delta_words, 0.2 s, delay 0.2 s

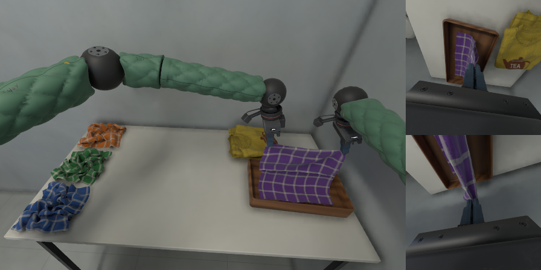R 526 505 538, 34 94 -4, 12 0 99, 2. L 261 504 568, 21 98 -2, 12 0 99, 3. Base. Camera 745, 1 64 77, 100 -2 0

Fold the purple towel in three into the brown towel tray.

R right 4 down 35 away 34 tipaway 0 close 2 L right 4 down 35 away 34 tipaway 0 open 3 B500500500
